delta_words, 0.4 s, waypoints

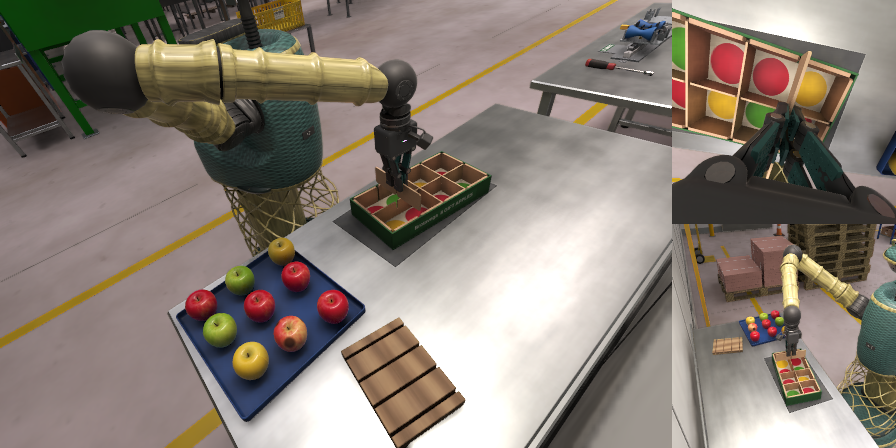R 79 485 670, 0 100 0, -84 0 -54, 2. Camera 599, -9 67 74, 99 14 0

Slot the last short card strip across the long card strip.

R left 1 down 33 near 1 tipaway 0 close 2
